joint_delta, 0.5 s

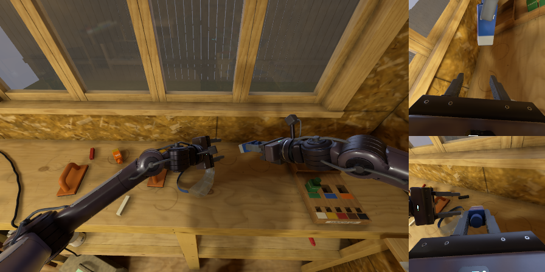R joints 100 80 -109 127 -25 -10 103, 530 -176 1231, 66 50 -56, 50 -85 -18, 32. L joints 38 32 -52 106 -30 -30 7, 565 -60 1176, 60 -66 -46, -71 -16 -69, 56. Torso joints 930. Base. Head 0 43. Camera 139 -2 1646, 73 0 -69, 0 -100 0

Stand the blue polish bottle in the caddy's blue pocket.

R536590559486307565537495 L585616535482279557494500 B500500500
